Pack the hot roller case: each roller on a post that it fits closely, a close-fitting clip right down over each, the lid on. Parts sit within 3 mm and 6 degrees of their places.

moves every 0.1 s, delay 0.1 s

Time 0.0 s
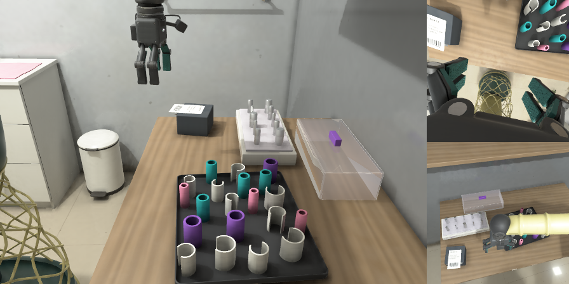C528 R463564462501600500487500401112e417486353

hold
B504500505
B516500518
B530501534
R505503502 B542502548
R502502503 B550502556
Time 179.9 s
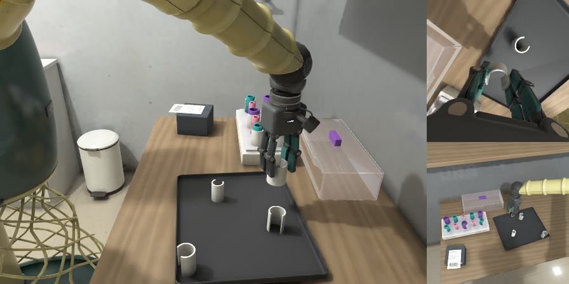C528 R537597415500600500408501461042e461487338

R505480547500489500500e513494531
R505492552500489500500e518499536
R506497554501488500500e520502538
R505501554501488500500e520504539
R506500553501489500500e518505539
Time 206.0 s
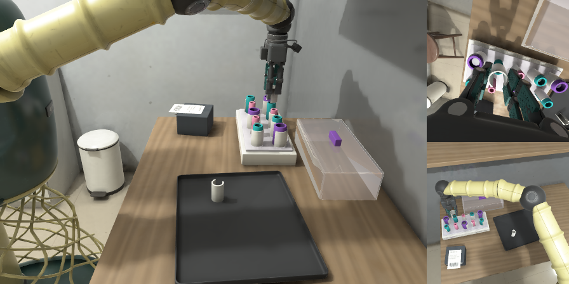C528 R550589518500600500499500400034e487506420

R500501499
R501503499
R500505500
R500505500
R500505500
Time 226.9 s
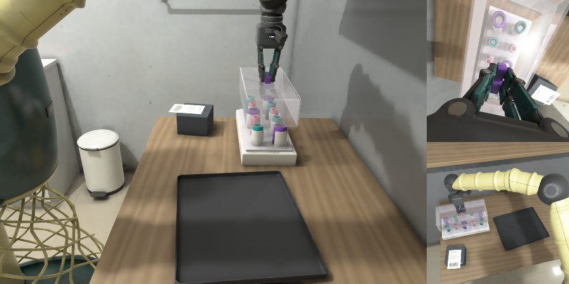C528 R542574503500600500400500501018e472479412

R499522500
R499523501e506508503
R499523501e505508504
R500522500e505508503
R500517500e504506502
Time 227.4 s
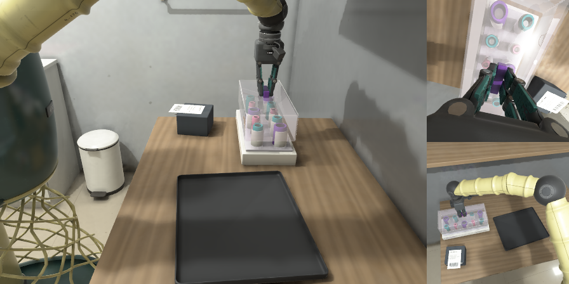C528 R542585503500600500400500501018e475483414

R499511500e503504501
R499504500e501502501
hold
hold
hold
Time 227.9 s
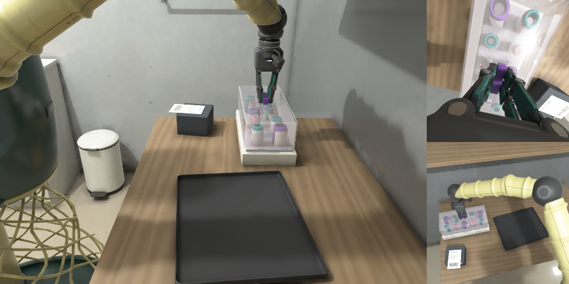C528 R542590503500600500400500501018e476485414

R500500500
R500502500
R499504500
R499504500
R499504500
R500504500
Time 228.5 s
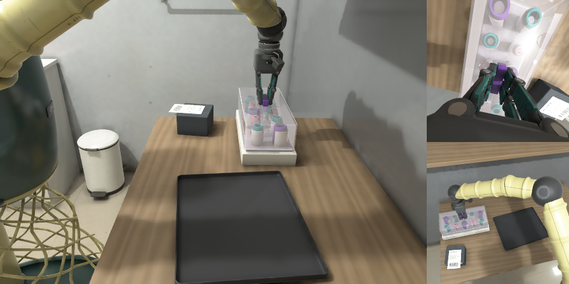C528 R542592503500600500400500501018e477486415

R500505500
R500505500
R499504500
hold
hold
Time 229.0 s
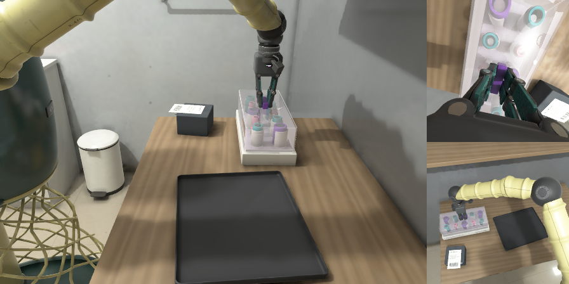C528 R542594503500600500400500501018e478487415

R499502500
R499502500500500500532
R499501500
R500500501
hold
R500498500
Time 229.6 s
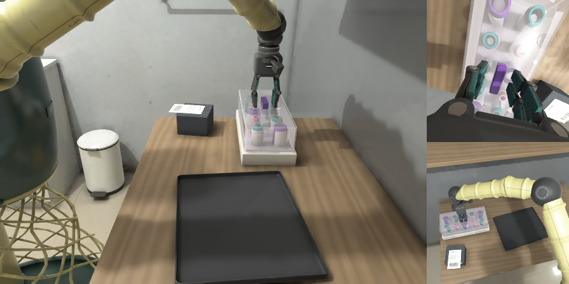C528 R542595503500600500400500501050e478487415

R500488500
R500476500500500500530e494489498
R499465500e491485497
R499459500e490484496
R500459500e490485496
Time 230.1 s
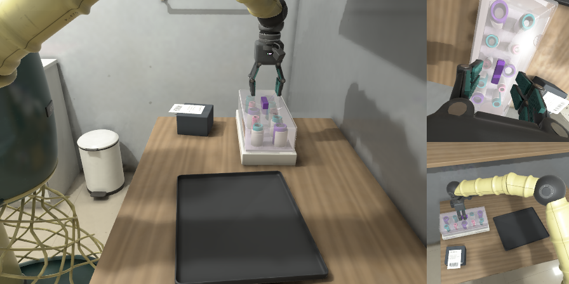C528 R542585503500600500400500501068e475483414

R501463500e491487497
R500473500e494492498
R500483500e496495499
R500493501e498498500
R500498501e499499500
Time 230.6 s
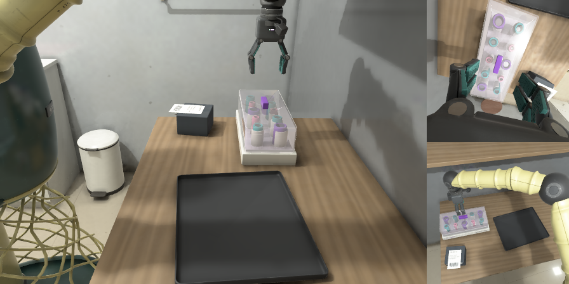C528 R542568503500600500400500501080e471477412

hold
R500499500
hold
hold
hold
hold
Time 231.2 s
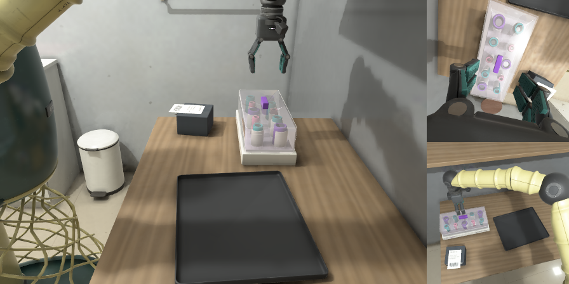C528 R542568503500600500400500501080e471477412

hold
hold
hold
hold
hold
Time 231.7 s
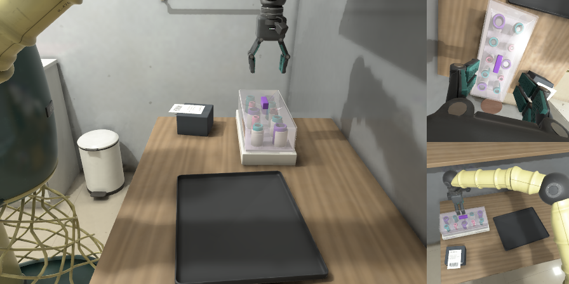C528 R542568503500600500400500501080e471477412

done
